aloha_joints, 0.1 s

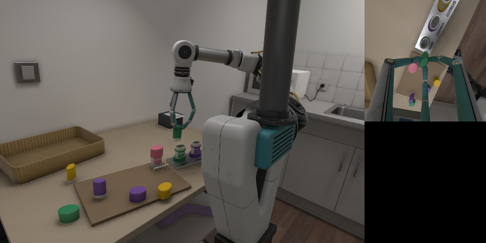R joints 129 59 -108 112 -70 94 67, 439 -222 183, 1 0 -100, -96 28 -1, 24, tips 0 -19 199, 15 9 199, -16 9 199. Torso joints 285. Camera -140 418 497, 62 -71 -32, -74 -67 6
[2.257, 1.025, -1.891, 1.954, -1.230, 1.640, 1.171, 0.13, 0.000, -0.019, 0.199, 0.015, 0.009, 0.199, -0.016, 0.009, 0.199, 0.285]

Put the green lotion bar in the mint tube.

[2.232, 1.086, -1.906, 1.930, -1.284, 1.655, 1.077, 0.05, 0.000, -0.009, 0.196, 0.005, 0.000, 0.195, -0.006, 0.000, 0.195, 0.285]
